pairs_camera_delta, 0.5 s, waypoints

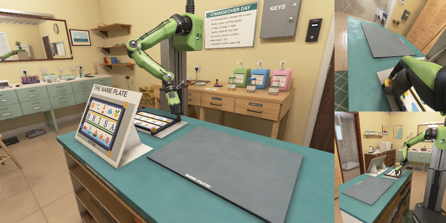R 63 26 964, 19 93 31, 4 31 -95, 12, tips 14 27 125, 16 63 125, 7 43 66, -10 42 58. Base. Camera 367, -3 -95 -32

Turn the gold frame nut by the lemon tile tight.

position x=-2 y=+0 z=+0 rotation rx=+4.8 ry=+54.1 rz=+22.7 grip=-12 thumb thumb_x=+2 thumb_y=+14 thumb_z=-3 index index_x=+1 index_y=-9 index_z=-2 middle middle_x=+0 middle_y=+1 middle_z=-4 ring ring_x=+0 ring_y=+1 ring_z=-2 | base forward=+0 left=+0 turn_left=-0.1
